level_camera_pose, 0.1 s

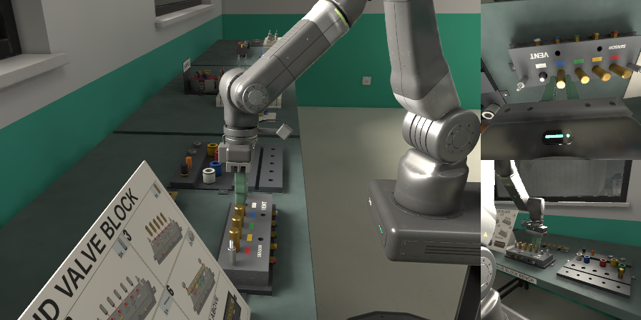R -2 412 763, -1 100 -10, -10 -10 -99, 17. Base. Camera 1316, 0 40 92, 100 1 0
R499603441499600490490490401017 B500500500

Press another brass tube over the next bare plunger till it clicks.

R499603440499600494490494401000
